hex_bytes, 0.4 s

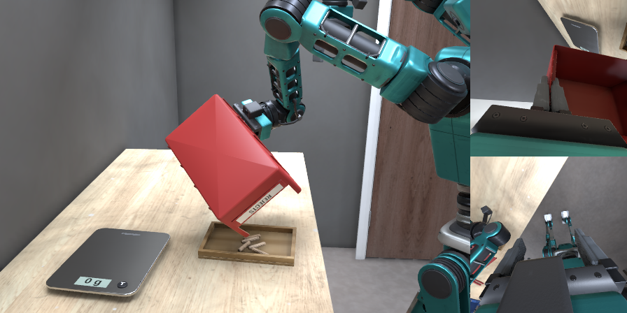R 249 128 1187, 0 100 0, 76 0 65, 94. L -46 276 968, -85 18 -50, 52 46 -72, 7. Camera 482, 0 32 95, 100 0 0

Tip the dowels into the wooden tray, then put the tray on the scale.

80080080080080080000073D8178B678E91E766FFF
